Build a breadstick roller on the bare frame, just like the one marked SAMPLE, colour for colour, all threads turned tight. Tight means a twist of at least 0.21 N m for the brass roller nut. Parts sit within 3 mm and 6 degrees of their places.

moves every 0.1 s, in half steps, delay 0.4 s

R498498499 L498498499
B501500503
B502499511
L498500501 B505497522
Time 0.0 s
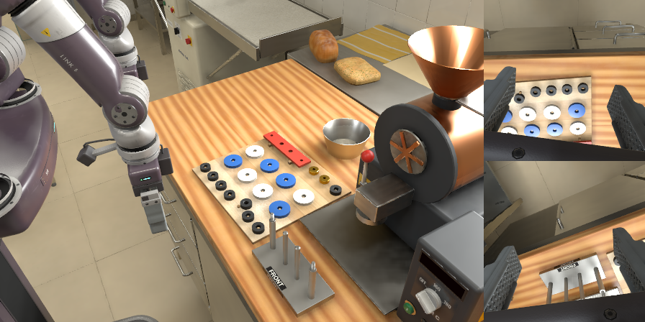C539 R451640388501600500473500596094e411526384 L426636469500600500473499596094e385523470

B507496533
B509496543
B512495552
B514494560
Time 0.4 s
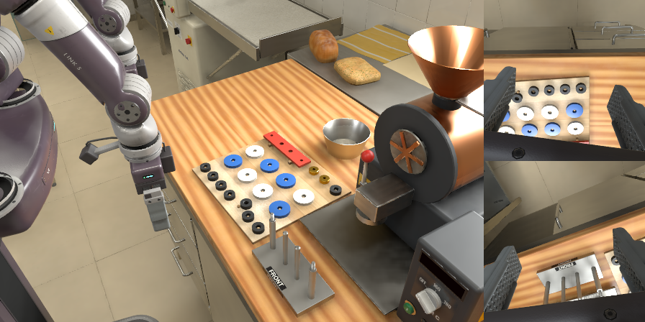C539 R452640392501600500470500595094e414526386 L425636471500600501470499595094e385523471

B515493567
B516493572
B517492577
B518492579
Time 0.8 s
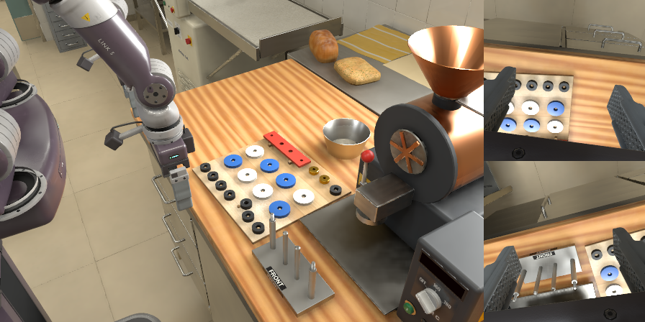C539 R461640407501600500456500590094e424526395 L422636481500600500456499590094e383523475

B518492580
B518492579
B517493577
B516493572
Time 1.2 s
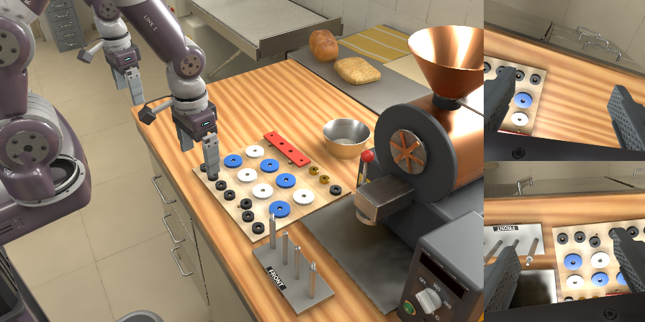C539 R469640427500600500439500580094e433526406 L416636492500600500439499579094e379523478

R494498500 B515493566
B513494559
B511495550
B509496542
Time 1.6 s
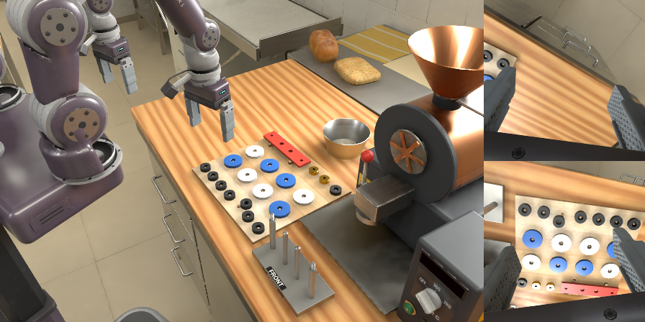C539 R473640454500600500423500563094e443526425 L406637505499600500422499563094e373523482

B507497531
B505498521
B502499510
hold
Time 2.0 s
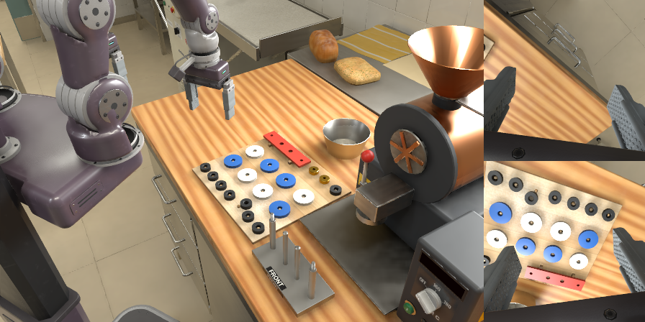C539 R471640475500600500412500548094e447526443 L396636513499600500412500548094e367523484

hold
hold
hold
hold
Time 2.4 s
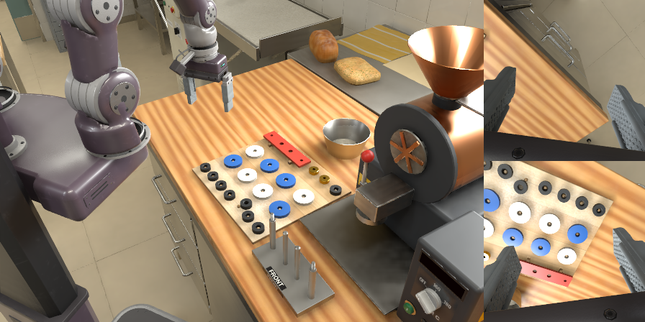C539 R470640479500600500410500545094e447526447 L394637514499600500410500544094e366523485

R506514486500518500500
R515530468498540501500
R524546454498560501500 L498498496
R530558444499574498500
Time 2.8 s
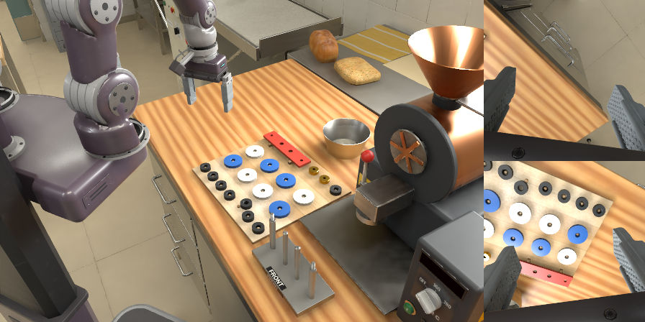C539 R470640479500600501411500545094e447526447 L394636514499600500410499544094e366523485

R532562441499580498500
R531562439499582498460
R532562441499582498460
R532562441501580497460
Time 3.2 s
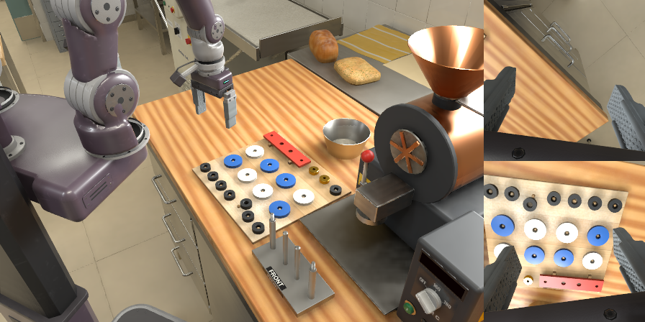C539 R475650470500600500437500577094e455530448 L394636514500600500410500544094e366523485

R531562439499582498486
R531562439499582498500
R532564441498582496500e548560466 Le501500502
R531564441498580496500e550560465
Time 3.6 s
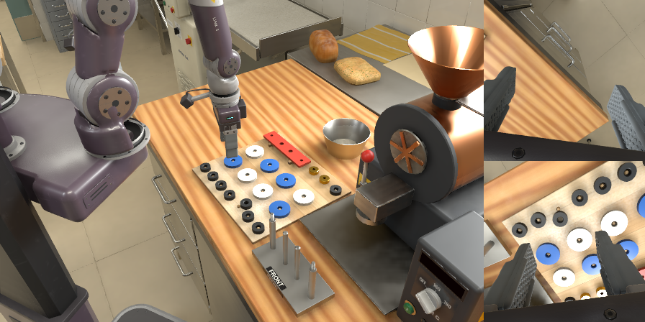C539 R483665458499600500493500600053e469540448 L394636514500600500410500544094e366523485

R530564440499582498500e554562461 Le502500504
R531562441499580498500e543562457 Le502500504
R524552451499568498500
R515538463499550498500
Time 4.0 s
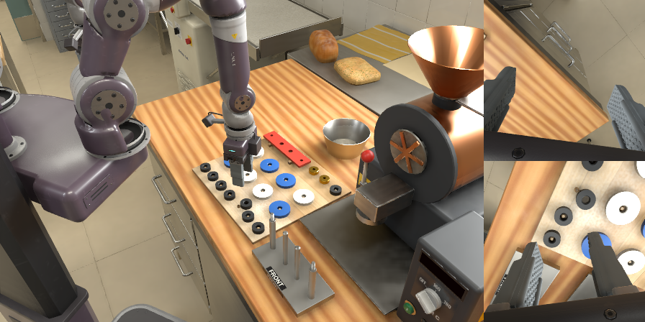C539 R491679445499600500551500586047e481552441 L394636514500600500410500544094e366523485

R507520478499526498500
hold
hold
R496498500499500498500
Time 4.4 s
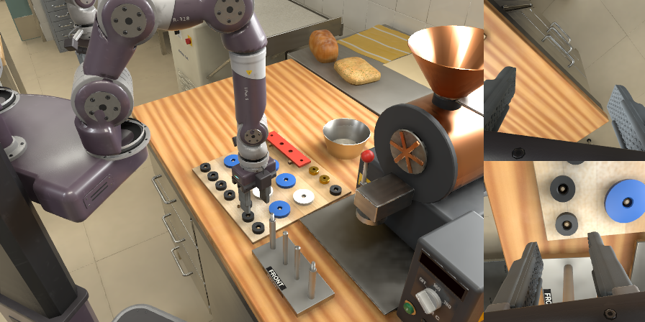C539 R496689435499600500584501554047e487562434 L394636514499600500410499544094e366523485

hold
hold
hold
hold
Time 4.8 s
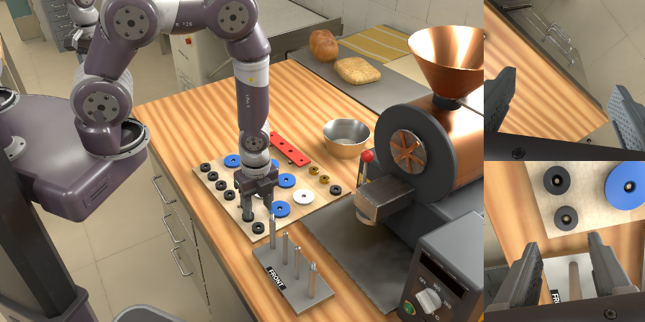C539 R497691434500600500588500548047e488564432 L394636514499600500410499544094e366523485

hold
R496496500
hold
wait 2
R498516501
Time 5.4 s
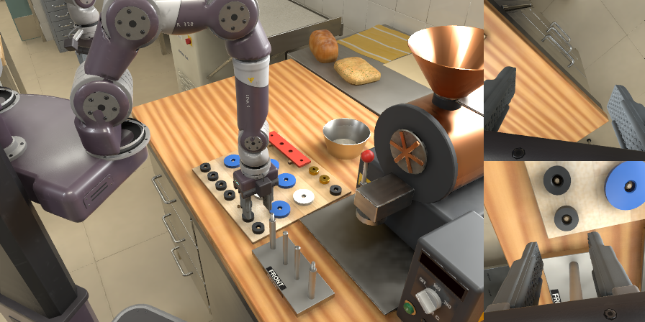C539 R497691434500600500588500548047e489564432 L394636514499600500410499544094e367523485

R497536504
R497550506
R497558508
R499550507
R499538503
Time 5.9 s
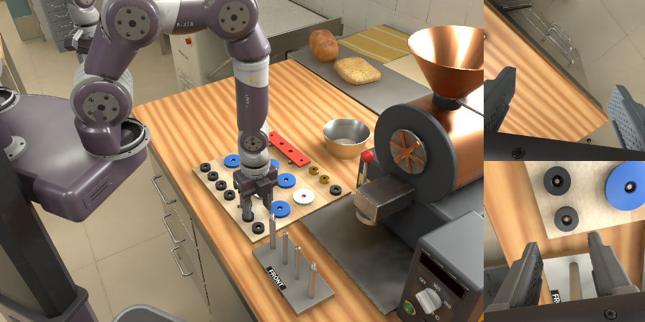C539 R497694434500600500588501548047e489568433 L394636514499600500410499544094e367523485

R498528501
R497522499
R499510498
hold
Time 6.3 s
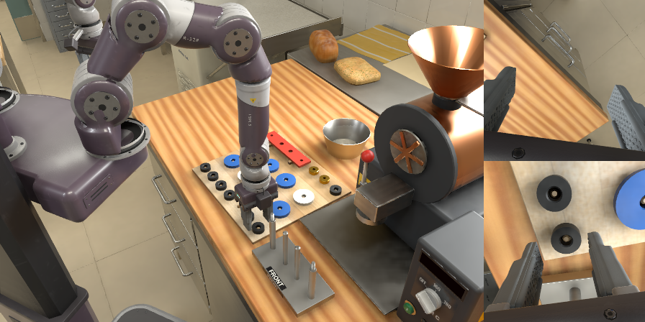C539 R497705436499600500588501548047e489579434 L394636514499600500410499544094e367523485

hold
R498498501502500499460
R498498501502500499460
R497496499500500500467
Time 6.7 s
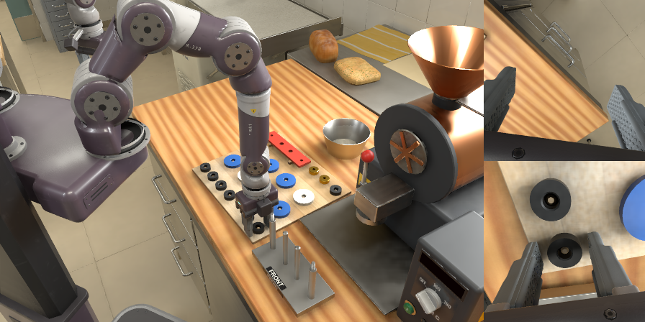C539 R497709436500600500588501548047e489583434 L394636514499600500410499544094e367523485

hold
R497494499
R497472499
R499444498
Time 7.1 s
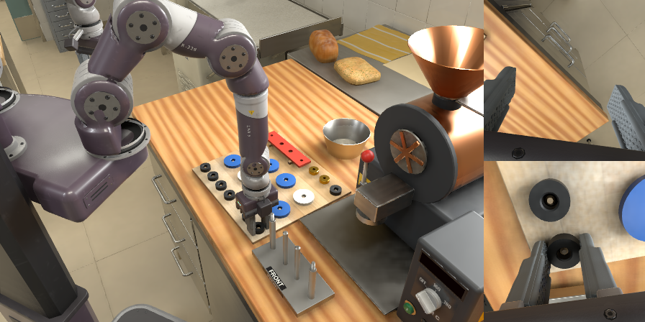C539 R497709436500600500588500548032e487583433 L394636514499600500410499544094e367523485

R501416493
R503396485
R509388478500502500500e516390483 Le499500498
R513394469e527396477 Le498500496
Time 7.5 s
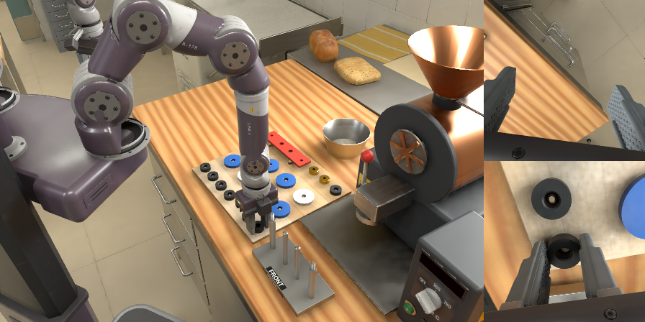C539 R497705436500600500588500548032e487577433 L394636514499600500410499544094e367523485

R518406457
R524422442
R532448423
R542472406
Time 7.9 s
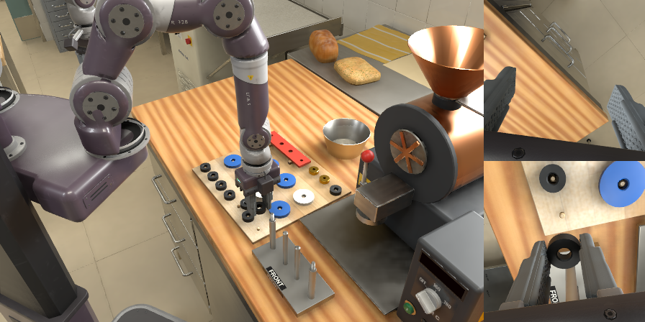C539 R499683432501600500588499547032e489554429 L394636514499600500410499544094e366523485

R550486400
R551492399
R541494414
R532494432
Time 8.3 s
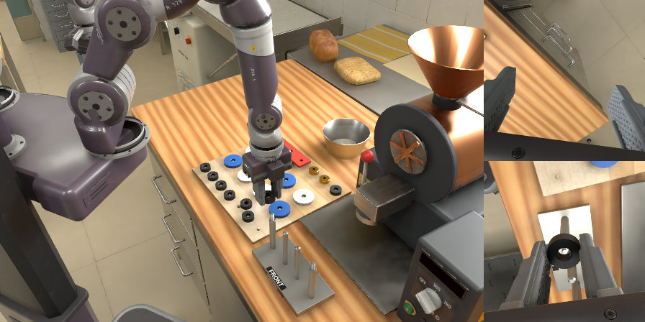C539 R506669418500600501588499547032e487545416 L394636514499600500410499544094e366523485

R516494462
R504496487
Re509498495 Le499500498
R498498501500502500500
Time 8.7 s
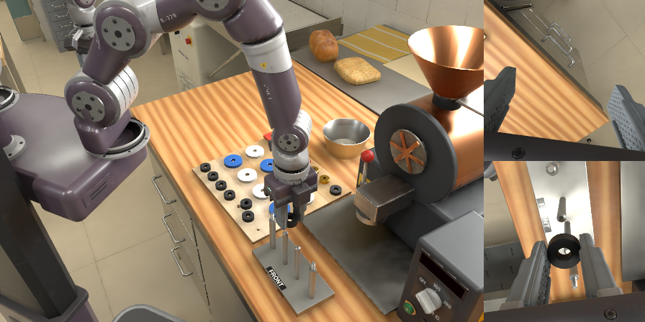C539 R516668399500600501588500547032e488547405 L394636513499600500410499544094e366523485

hold
hold
R498518496
R498536496
